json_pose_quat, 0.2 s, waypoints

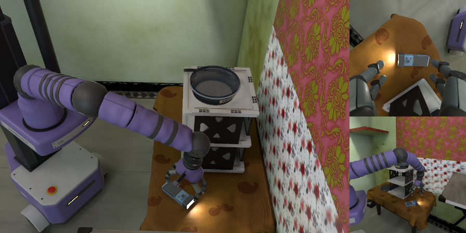R 627 137 140, -14 -1 -99, -99 -5 14, 100, tips 18 -58 146, 18 58 147, -18 58 147, -18 -58 146. Camera 998 -410 1146, -43 56 -71, 79 61 1
{"arm": {"position": [0.627, 0.137, 0.140], "rotation": [0.053, 0.721, -0.689, -0.049], "gripper": 0.100, "thumb": [0.018, -0.058, 0.146], "index": [0.018, 0.058, 0.147], "middle": [-0.018, 0.058, 0.147], "ring": [-0.018, -0.058, 0.146]}}

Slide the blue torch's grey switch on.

{"done": true}
